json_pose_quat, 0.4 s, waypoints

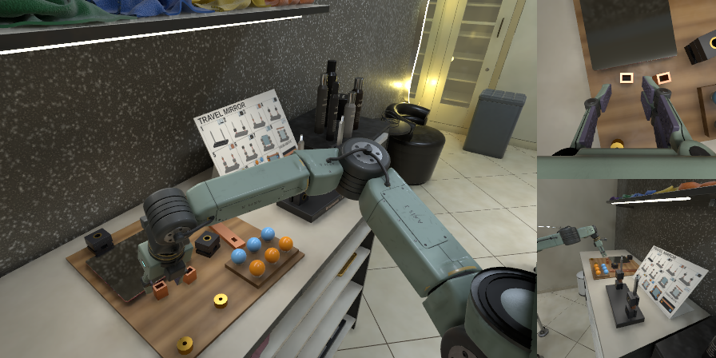R 800 114 81, 41 -10 -91, -24 -97 0, 48. Base. Camera 320 401 625, 51 -70 -50, -81 -59 1
{"arm": {"position": [0.800, 0.114, 0.081], "rotation": [0.026, 0.969, -0.117, 0.214], "gripper": 0.048}, "base": [0.000, 0.000, 0.000]}

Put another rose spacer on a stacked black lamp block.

{"arm": {"position": [0.818, 0.110, 0.043], "rotation": [0.025, 0.970, -0.113, 0.214]}}
